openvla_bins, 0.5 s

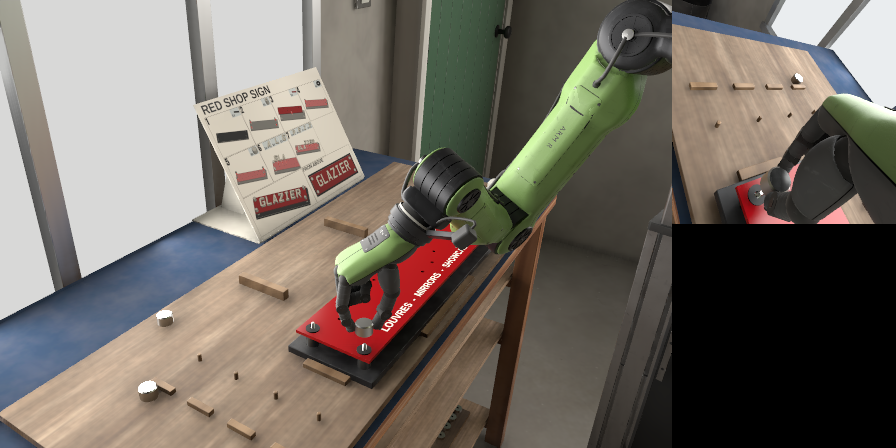R 38 133 802, -1 89 45, -99 5 -13, 10, tips 16 29 124, 15 64 126, 7 44 66, -10 43 58. Base. Camera 579, 1 -89 -45

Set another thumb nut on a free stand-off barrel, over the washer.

128 136 131 128 126 127 0 128 128 128 128 128 128 128 128 128 128 128 128 128 128 128
